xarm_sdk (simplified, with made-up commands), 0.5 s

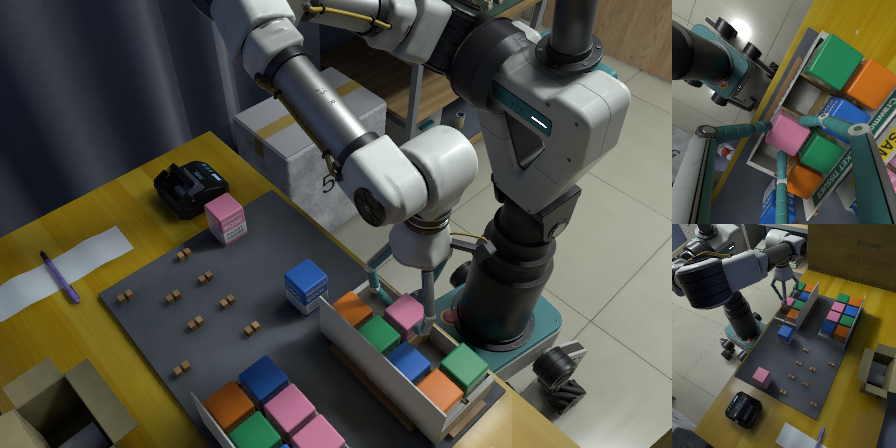R 363 80 88, 1 0 -100, 99 16 1, 49, tips 0 -26 198, 31 14 200, -30 13 200. Base. Camera 708 423 822, -35 -56 -75, -84 54 -1
arm.set_servo_cartesian([362.8, 79.5, 87.8, 179.4, 0.0, 98.9])
arm.set_gripper_position(240)
arm.move_thumb(0.0, -26.3, 198.4)
arm.move_index(31.2, 13.9, 199.7)
arm.move_middle(-29.8, 13.4, 200.0)
base.move(0.0, 0.0, 0.0)

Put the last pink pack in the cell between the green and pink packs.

arm.set_servo_cartesian([381.9, 33.6, 117.2, 179.4, 0.0, 98.9])
arm.set_gripper_position(302)
arm.move_thumb(0.0, -35.8, 199.4)
arm.move_index(34.1, 18.5, 199.3)
arm.move_middle(-33.3, 18.0, 199.7)
base.move(0.1, 0.0, 0.0)
